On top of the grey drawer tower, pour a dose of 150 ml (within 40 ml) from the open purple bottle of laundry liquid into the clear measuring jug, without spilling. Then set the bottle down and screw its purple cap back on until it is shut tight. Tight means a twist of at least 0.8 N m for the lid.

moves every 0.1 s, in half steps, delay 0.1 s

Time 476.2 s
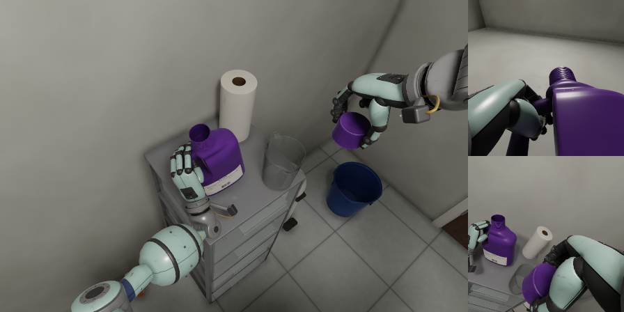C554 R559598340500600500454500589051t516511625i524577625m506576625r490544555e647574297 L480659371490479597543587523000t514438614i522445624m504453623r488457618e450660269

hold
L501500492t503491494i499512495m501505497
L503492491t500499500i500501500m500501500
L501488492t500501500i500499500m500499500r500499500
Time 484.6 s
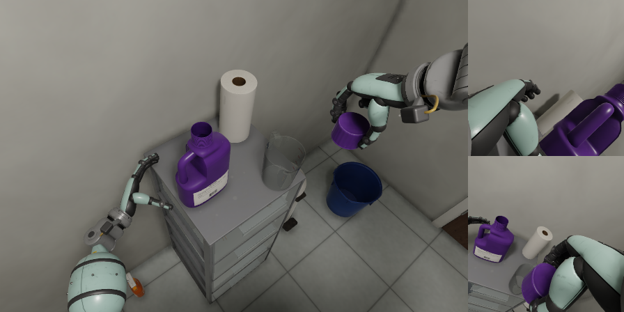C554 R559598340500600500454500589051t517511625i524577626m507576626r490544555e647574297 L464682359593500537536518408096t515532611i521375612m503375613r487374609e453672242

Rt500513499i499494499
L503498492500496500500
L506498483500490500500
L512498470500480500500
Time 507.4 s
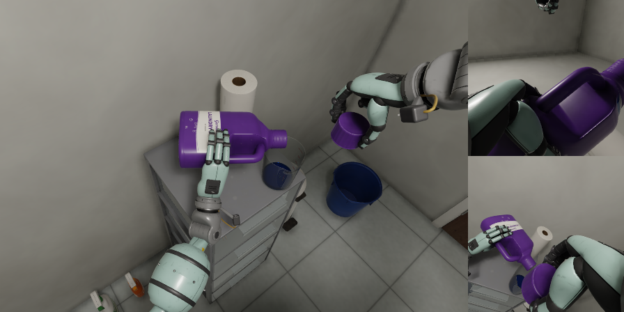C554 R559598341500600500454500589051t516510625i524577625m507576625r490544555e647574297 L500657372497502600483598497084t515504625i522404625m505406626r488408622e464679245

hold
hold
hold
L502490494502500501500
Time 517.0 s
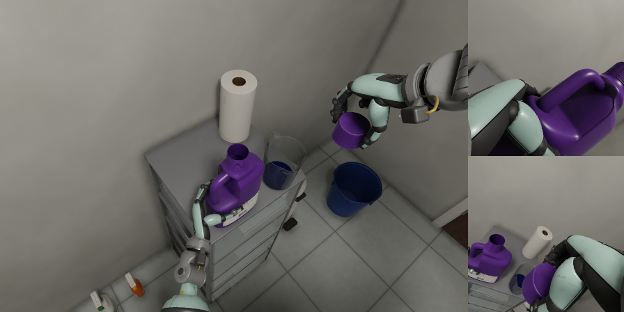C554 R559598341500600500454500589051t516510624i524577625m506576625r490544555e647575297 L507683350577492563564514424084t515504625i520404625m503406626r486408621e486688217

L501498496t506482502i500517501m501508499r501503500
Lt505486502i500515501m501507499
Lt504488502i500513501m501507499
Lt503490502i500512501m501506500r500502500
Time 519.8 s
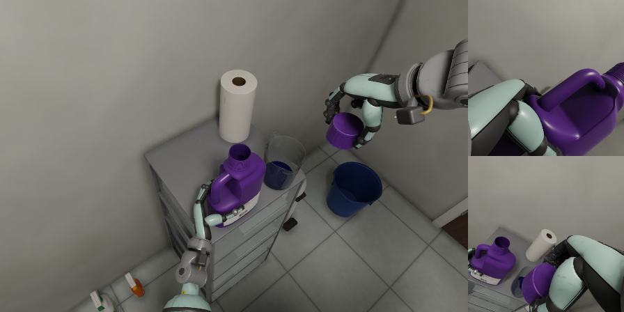C554 R556600341500600500447500585051t516510624i524577625m506576625r490544555e645576298 L508683350577491563564514424083t518503625i521404625m505406626r487408622e487688217

R441522512502462501500
R441522512502462501500
R441522512500462500500t500513499
R441520512500464500500
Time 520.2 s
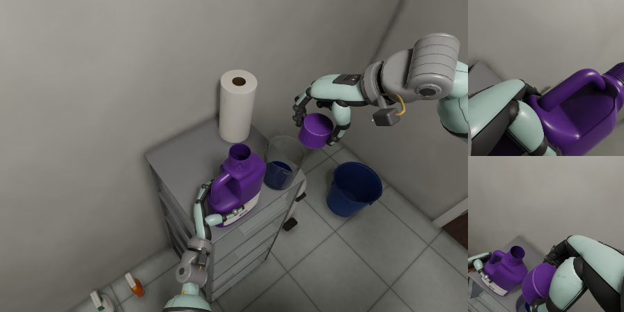C554 R542605345500600500423500564051t516510624i524577625m506576625r490544555e634583303 L508683350577491563564514424083t518503625i521404625m505405626r487408622e487688217

R441520512502464501500 Lt496452496i500534498m500519498
R442522510502462501500e435526511
R442522510502462501500e435512505
R442522510502462501500e428502501 L496506494
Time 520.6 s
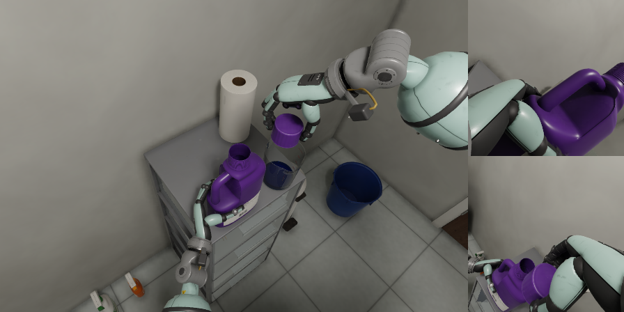C554 R529610348500600501408500540051t516510624i524577625m506576625r490544555e622587304 L508683350577491563564514424083t518503625i521404625m505405626r487408622e487688217

R442520510502462501500e418502497
R444520508502464501500e409504494
R449516506500468500500e408502485 Lt495452496r501507500
R458514505500472500500e407506481
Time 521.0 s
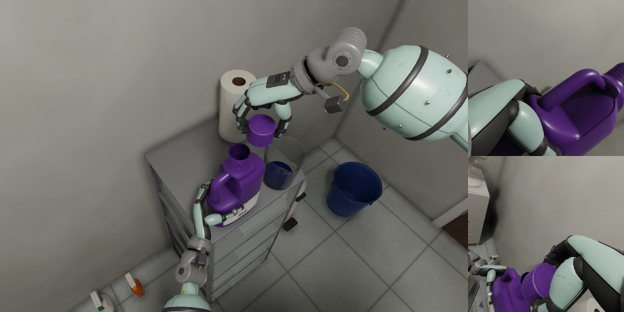C554 R517615351500600501401500514051t516510624i524577625m506576625r490544555e606585303 L508683350577491563564513424083t517503625i521404625m505405626r487407622e487688217

R470510500502478501500e419512483
R480508495502486501500e432514487
R492504493502494501500
R501500492502498501500
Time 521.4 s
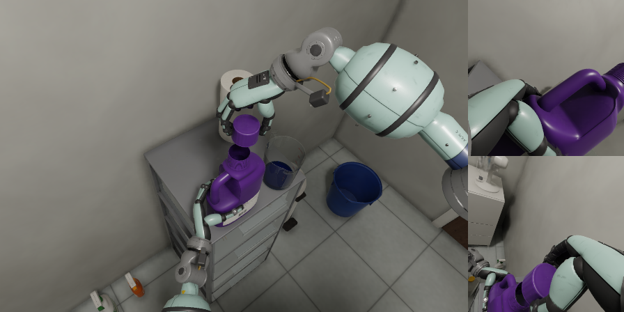C554 R512616353499600501400499502051t516510624i524577625m506576625r490544555e597585300 L508683350577491563564513424083t517503625i521404625m505405626r488407622e487688217

hold
R503500492
hold
R501502492
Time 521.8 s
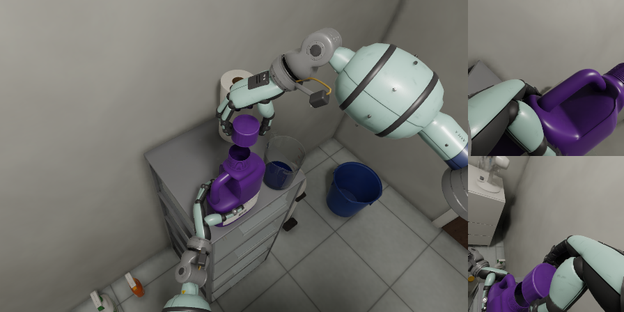C554 R512617353499600502400499502051t516510624i524577625m506576625r490544555e597585301 L508683350577491563564514424083t517503625i522404625m505405626r488407622e487688217

R501506492
R501510492t499513499
R501510492
R501510492
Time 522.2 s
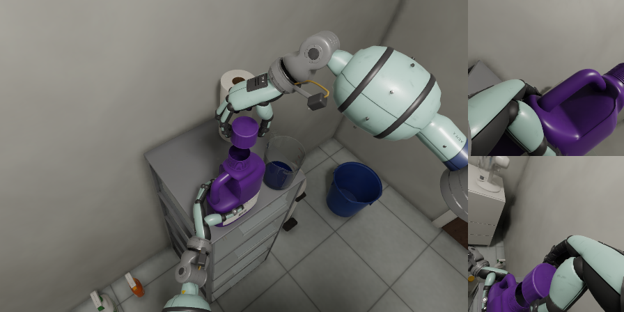C554 R512618353499600502400499502051t515510624i524577625m506576625r490544555e597586301 L508683350577491563564513424083t517503625i522404625m505405626r488407622e487688218

R501510492
R501510490 Lt495453496
R501512490
R503512492
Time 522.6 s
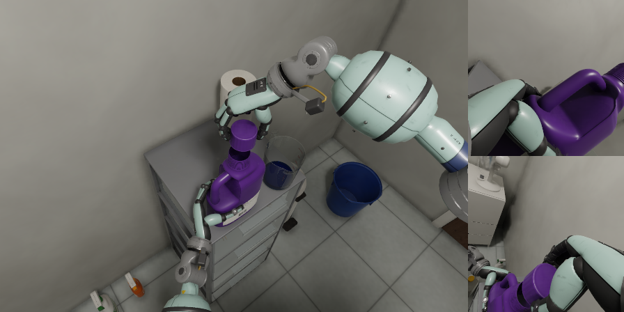C554 R511621352499600501400499502051t515511624i524577625m506576625r490544555e598588301 L508683350577491563564513424083t517503625i522404625m505405626r488407622e487688218

R502510494
R500510494
R501510492
R501510492
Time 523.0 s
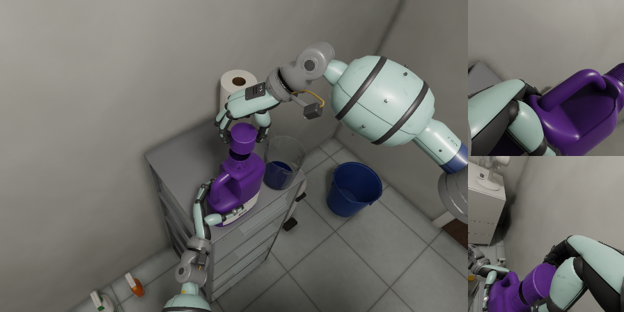C554 R511623352499600502400499502051t515511624i524577625m506576625r490544555e599589302 L508683350577491563564514424083t517503625i522404625m505405626r488407622e487688218

R503510492t502513499m500494499
R501510492
R500510494
R500510494
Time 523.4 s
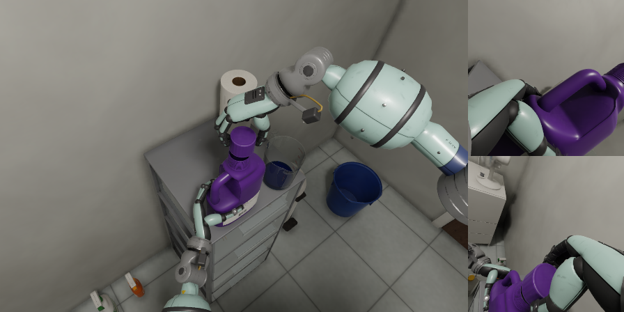C554 R511626352499600501400499502051t516510624i524577625m506576625r490544555e599591302 L508683350577491563564514424083t517503625i522404625m505405626r488407622e487688218

R502510494
R502510494
R503510492
R501510492
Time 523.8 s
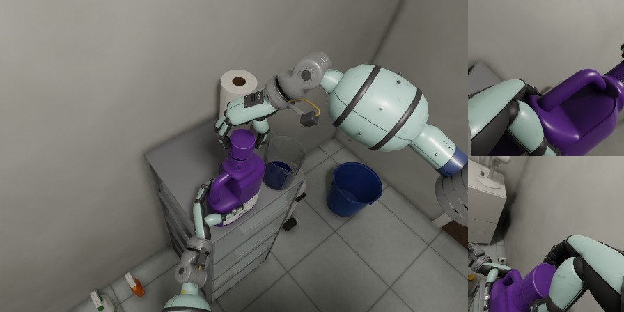C554 R511628352499600502400499502051t516510624i524577625m506576625r490544555e600592303 L508683350577491563564514424083t517503625i522404625m505405626r488407622e487688218

R500510494
R500510494
R502510494
R503510492
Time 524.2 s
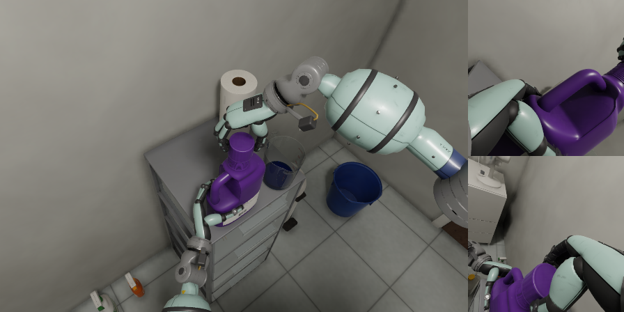C554 R511631352499600501400499502051t516510624i524577625m506576625r490544555e600593303 L508683350577491563564513424083t517503625i522404625m505405626r488407622e487688218

R503512492
R502498494 L499494497503500499500
hold
hold
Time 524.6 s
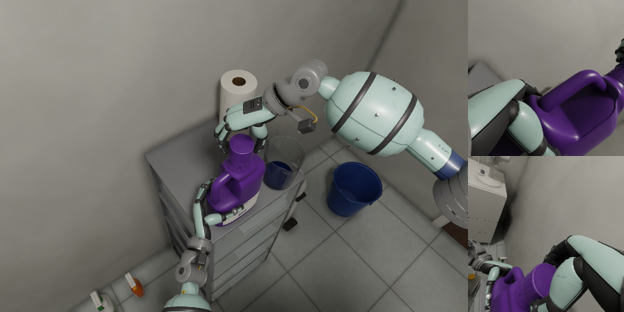C554 R511631352499600502400499502051t516510624i524577625m506576625r490544555e600594303 L508682350577490563564513424083t515503625i521404625m504405626r487407622e487688218

hold
L501498496
hold
Lt499453497
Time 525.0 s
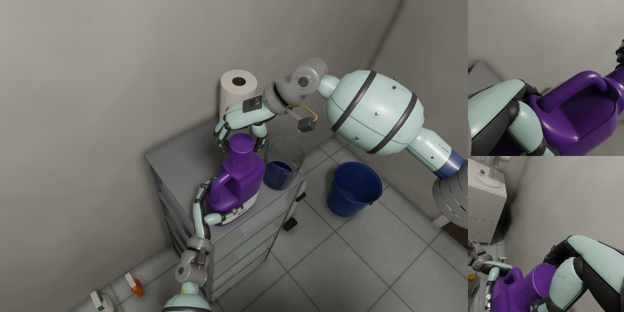C554 R511631352499600501400499502051t516510624i524577625m506576625r490544555e600594303 L507682350577490563564513424083t514503625i521404625m504405626r488407622e487688218

hold
R504494493
R504492495 Lt500453497r500508500
R501494496503500499500
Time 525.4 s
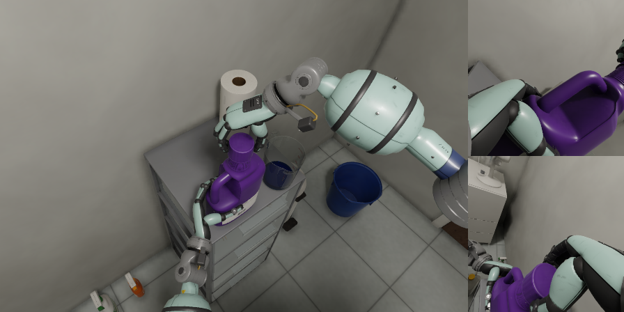C554 R511630352499600501400499502051t516510624i524577625m506576625r490544555e600593303 L507682350577490563564514424083t514503625i521404625m504405626r488407622e487688218

R499500496
R500504494 Lt501453497
R503508492
R504510493
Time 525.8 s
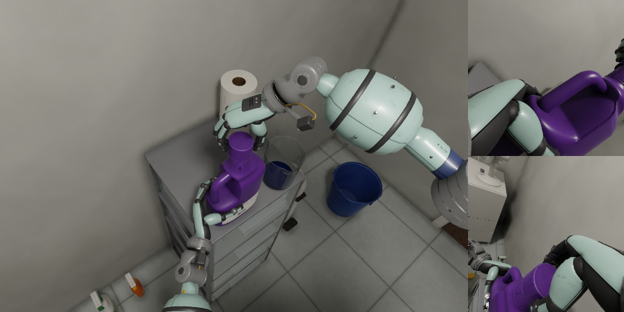C554 R511631353500600502400499502051t516511624i524577625m506576626r490544555e599593303 L507682350577490563564514425083t514503625i521404625m504405626r487407622e487688218

R503498492 L501494498503500499500t502453497i499534498
hold
Rt500513499
Lt503453497r500509501
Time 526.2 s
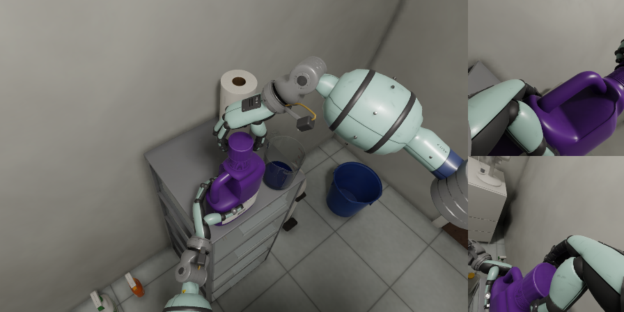C554 R511631353500600502400500502051t516511624i524577625m506576626r490544555e599593303 L507682350577489563564514425083t514503625i521404625m504405626r487407622e488688218

hold
hold
R504498493
R505496491
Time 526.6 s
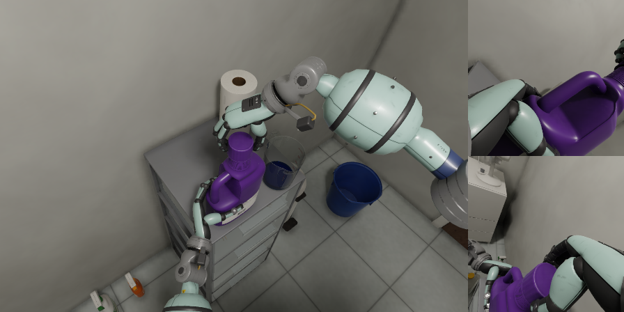C554 R511631353500600502400500502051t516511624i524577625m506576626r490544555e599593303 L507682350577489563564514425083t514503625i520404625m504405626r486407622e488688218

R506494489 Lt504453497r501508500
R506496489
L501496496500500500500
R504504493
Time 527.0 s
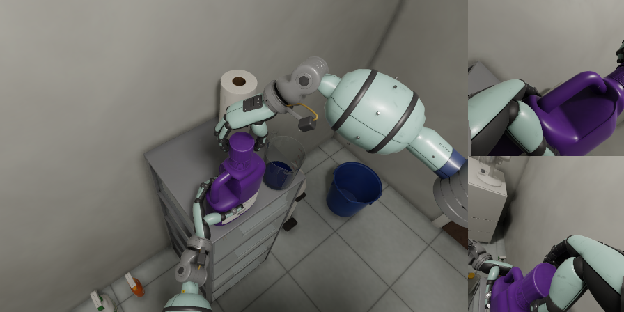C554 R511630353500600502400500502051t516511624i524577625m506576626r490544555e600593303 L507682350577489563564514425083t514503625i520404625m504405626r487407622e488688218

R503508492
R503508492 Lt505453497
R503508492
R503510492
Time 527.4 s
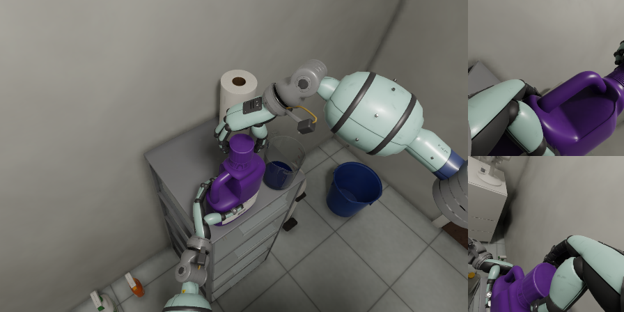C554 R511632353500600502400500502051t516511624i524577625m506576626r490544555e601594303 L507682350577489563564514425083t515503625i520404625m504406626r487407622e488688218

R503510492
R503510492
R503510492
R503508492
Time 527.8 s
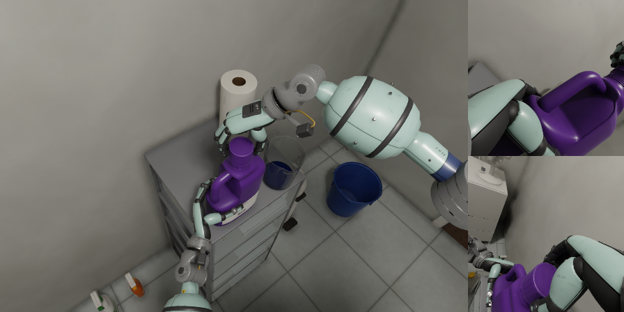C554 R511635353500600502400500502051t515511624i524577625m506576626r490544555e601596304 L507682350577489563564514425083t515503625i520404625m504406626r487407622e488688218

R503508492
R503510492
R503510492
R503508492
